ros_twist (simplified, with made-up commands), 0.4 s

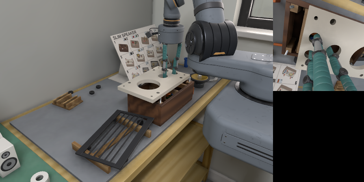R 448 -181 157, 0 0 -100, -86 51 0, 34. Base. Camera 20 584 524, 55 -70 -47, -79 -62 0

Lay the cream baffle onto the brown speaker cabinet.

twist: {linear: {x: -0.004, y: -0.086, z: -0.015}, angular: {x: 0.00, y: 0.00, z: 0.00}}
gripper: {position: 0.025}
cmd_vel: {linear: {x: 0.000, y: 0.000}, angular: {z: 0.000}}
